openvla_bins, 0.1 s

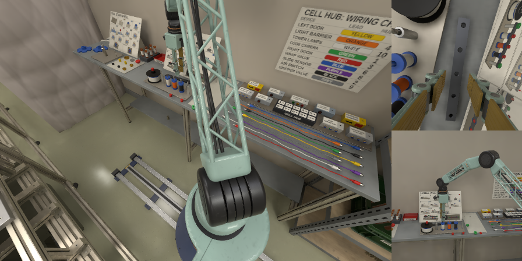R -117 -428 1043, 0 63 77, 47 -68 56, 46. Base. Camera 612, 0 -63 -77

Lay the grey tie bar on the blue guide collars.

128 133 134 128 128 128 61 128 128 128
